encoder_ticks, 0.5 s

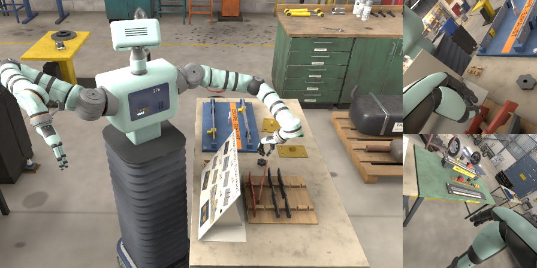R joints 73 147 -63 134 135 -62 26, 257 -428 435, 0 0 -100, 100 0 0, 81, tips 13 -10 103, 18 89 104, 3 90 105. L joints 47 70 -57 75 156 -129 -89, 372 414 152, 0 0 -100, 85 53 0, 5, tips 13 -30 104, 17 -48 105, 4 -49 105. Torso joints 399. Base. Camera 1257 -578 1151, -67 48 -57, 58 82 0
2878,3718,1330,3570,3587,1345,2343,81,13,-10,103,18,89,104,3,90,105,2584,2842,1402,2902,3822,582,1039,5,13,-30,104,17,-48,105,4,-49,105,399,0,0,2048

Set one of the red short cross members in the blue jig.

2879,3719,1330,3571,3588,1345,2343,81,13,-10,103,18,89,104,3,90,105,2684,2659,1331,2709,3793,568,1146,28,13,-19,104,18,-60,105,4,-60,105,399,0,0,2048
